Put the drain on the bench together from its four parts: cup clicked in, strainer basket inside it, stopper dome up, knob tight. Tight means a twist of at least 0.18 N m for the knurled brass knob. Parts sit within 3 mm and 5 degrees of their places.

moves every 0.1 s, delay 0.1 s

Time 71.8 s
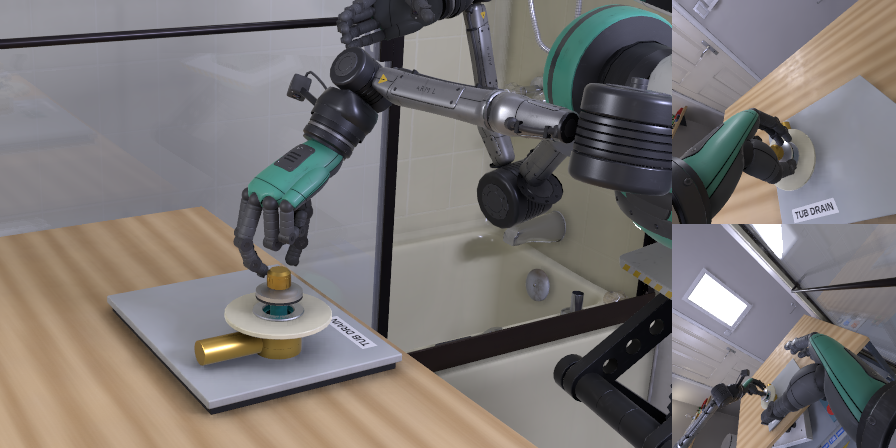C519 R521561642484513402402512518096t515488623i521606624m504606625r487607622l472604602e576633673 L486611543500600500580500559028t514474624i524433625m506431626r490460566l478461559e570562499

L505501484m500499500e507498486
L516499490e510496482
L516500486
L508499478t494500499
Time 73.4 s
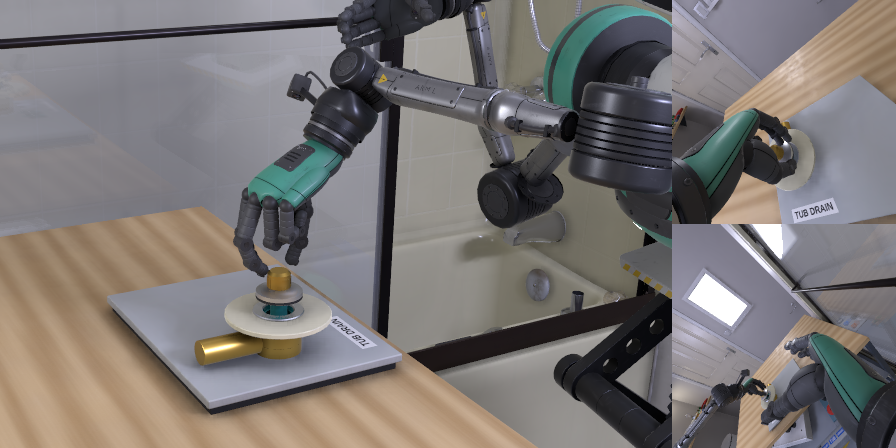C519 R521561642484513402402512518096t515488623i521606624m504606625r487607622l472604602e576632673 L486612543500600500580500559028t515475624i524433625m507431625r490460566l478461559e570562499

L505501484i500499500m499500500
L517499490m500498501e510494482
L516499486
L508499478t494500500
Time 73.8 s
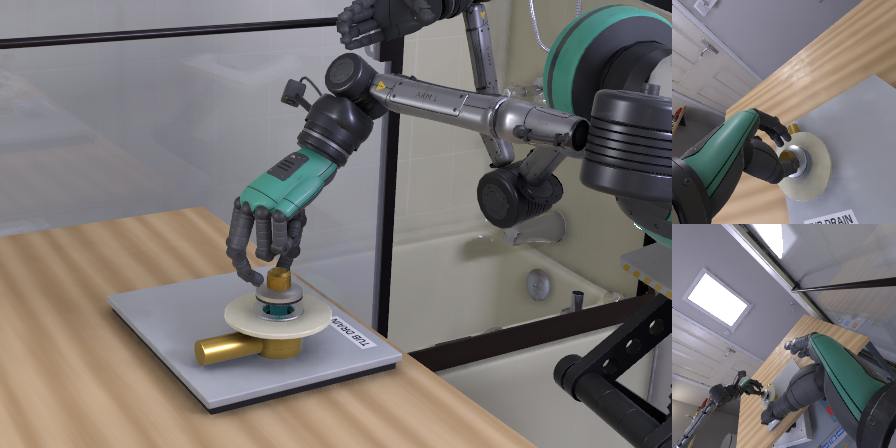C519 R521561642484513402402512518096t515488623i521606624m504606625r487607622l472604602e576633673 L488612536500600500581500559031t519478625i524432625m506432625r490460566l478461559e573561494

L504500477t493497499
L518501494t495494499
L533501516t499496500
L521499521t502499500
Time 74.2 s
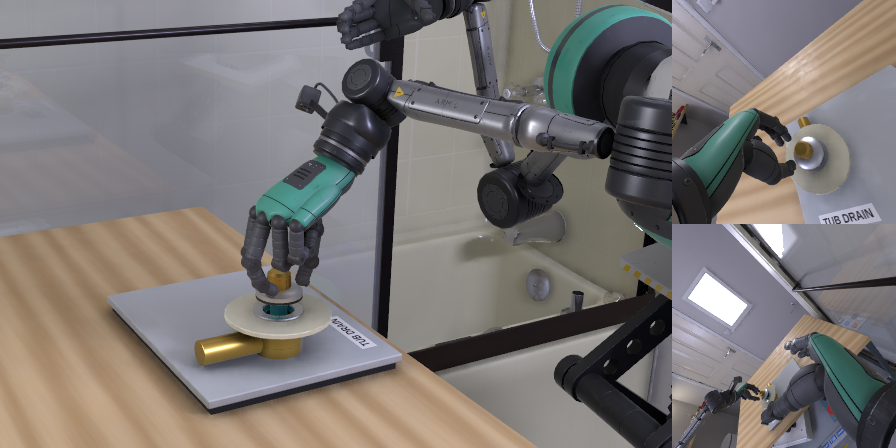C519 R520561641484513402402512518096t515488623i521606624m504606625r487607622l472604602e576633673 L493612532500600500580500559028t513475624i524432625m507432625r490460566l478461559e576562489

L496498514e493496512
L481500516t502501500
L480499525i501502500
L488500532i501506499
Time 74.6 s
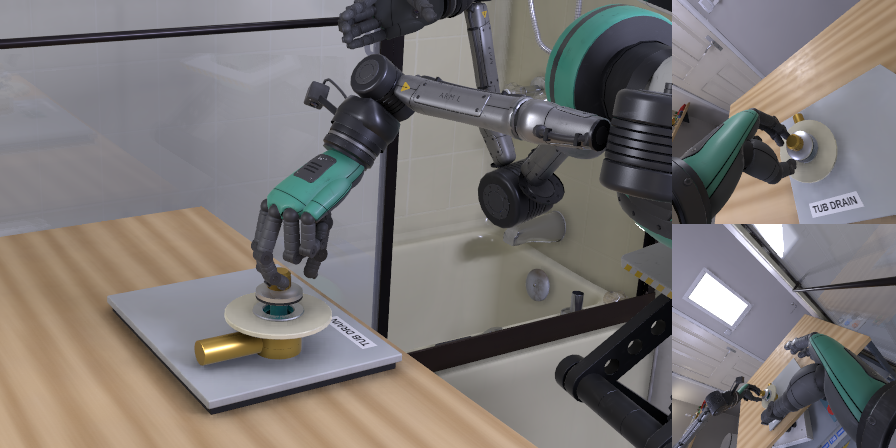C519 R521561640484513402402512518096t515488623i521606624m504606625r487607622l472604602e576632673 L491612538500600500580500560032t515474624i524426626m506429626r490460566l478461559e573561494

L494499528i500508498
L485499505i500502499m500510497
L474499479m499511497
L484500474i500498501m500503499
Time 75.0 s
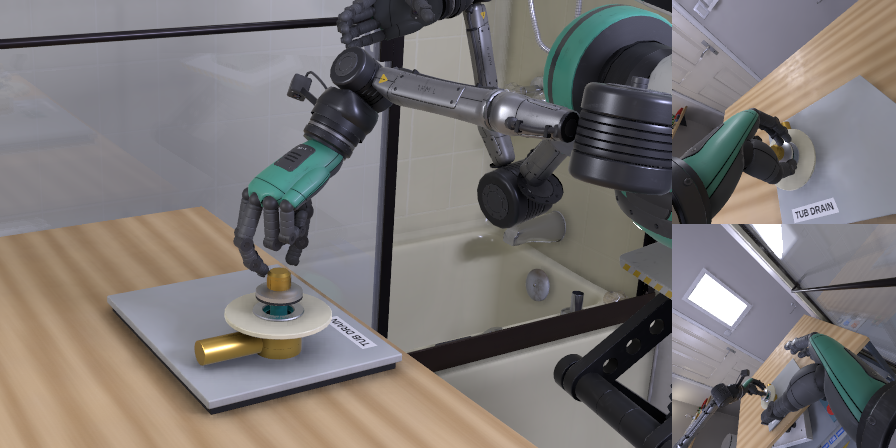C519 R521561642484513402402512518096t515488623i521606624m504606625r487607622l472604602e576632673 L485612541500600500580500559027t515475624i523433625m506433625r490460566l478461559e570562500

L505501486m500499501e507497487
L518500496m500498501
L519499498
L512499499t496500500
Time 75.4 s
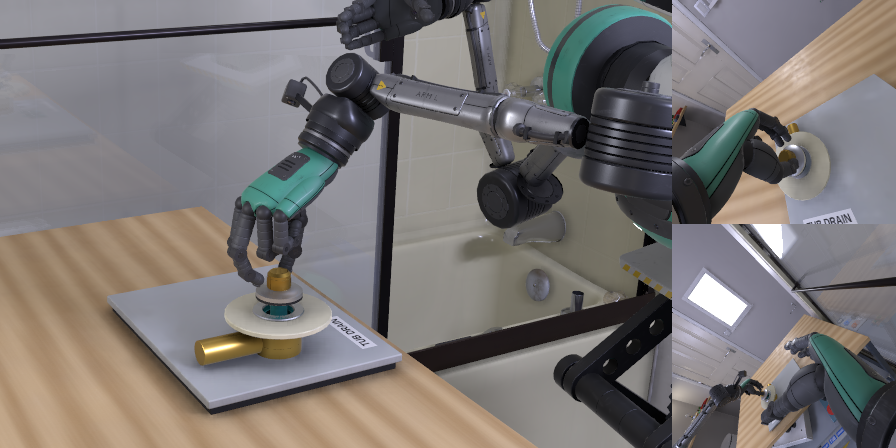C519 R521561642484513402402512518096t515488623i521606624m504606625r487607622l472604602e576632673 L488612538500600500580500559029t516475624i524432626m506432625r490460566l478461559e572561494

hold
hold
Lt500499500
hold
